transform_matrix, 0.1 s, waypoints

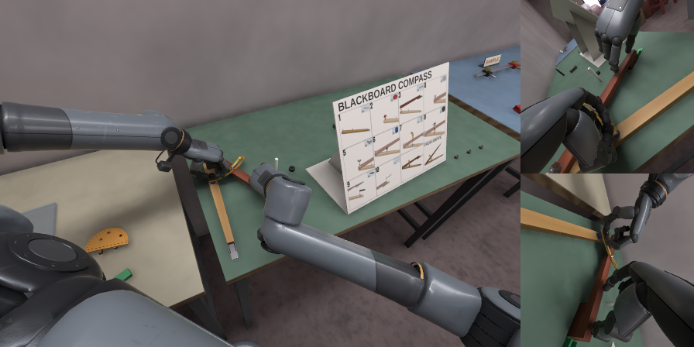R 496 170 49, 53 -14 -84, 36 93 7, 35, tips 17 11 124, 27 82 125, 6 44 75, -13 40 67. L 478 350 33, 0 1 -100, -70 71 1, 5, tips 17 -30 107, 25 -58 109, 6 -45 64, -14 -43 57. Base. Head 25 49. Camera 118 32 569, 60 28 -75, 42 -91 0
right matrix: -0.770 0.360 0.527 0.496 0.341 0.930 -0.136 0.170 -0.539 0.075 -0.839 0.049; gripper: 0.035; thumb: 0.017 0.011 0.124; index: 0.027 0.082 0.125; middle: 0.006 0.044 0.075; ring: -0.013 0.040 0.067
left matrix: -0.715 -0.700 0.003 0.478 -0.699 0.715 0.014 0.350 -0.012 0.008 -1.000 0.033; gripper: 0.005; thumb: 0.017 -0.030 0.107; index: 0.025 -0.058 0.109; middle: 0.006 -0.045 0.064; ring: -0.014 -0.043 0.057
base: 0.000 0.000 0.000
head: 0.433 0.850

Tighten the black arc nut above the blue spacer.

right matrix: -0.776 0.364 0.516 0.498 0.348 0.928 -0.132 0.168 -0.527 0.077 -0.847 0.038; thumb: 0.024 0.011 0.124; index: 0.027 0.082 0.124; ring: -0.013 0.041 0.067
left matrix: -0.956 -0.295 0.000 0.479 -0.295 0.956 0.006 0.347 -0.002 0.005 -1.000 0.032; gripper: 0.000; thumb: 0.018 -0.039 0.104; index: 0.024 -0.048 0.104; ring: -0.013 -0.043 0.057
head: 0.420 0.850
